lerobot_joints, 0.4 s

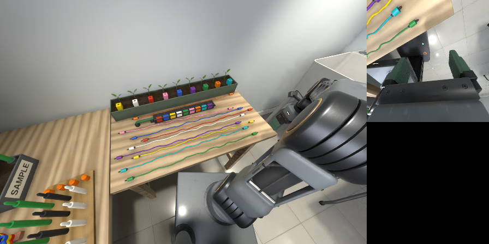R joints 46 6 109 1 65 -49, 335 -277 162, 2 1 -100, 4 -100 -1, 87. Torso joints 343. Base. Head 1 53. Camera 14 168 603, 60 1 -80, 2 -100 0
{"j1.pos": 45.8, "j2.pos": 5.6, "j3.pos": 108.6, "j4.pos": 1.3, "j5.pos": 65.3, "j6.pos": -48.6, "grip.pos": 93, "t1.pos": 343.1, "forward.pos": 0.0, "left.pos": 0.0, "turn_left.pos": 0.0, "pan.pos": 1.0, "tilt.pos": 52.9}

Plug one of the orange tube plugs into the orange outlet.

{"j1.pos": 36.1, "j2.pos": 13.6, "j3.pos": 98.5, "j4.pos": 3.5, "j5.pos": 65.0, "j6.pos": -43.5, "grip.pos": 76, "t1.pos": 343.1, "forward.pos": 0.0, "left.pos": 0.0, "turn_left.pos": 0.0, "pan.pos": 0.9, "tilt.pos": 52.9}
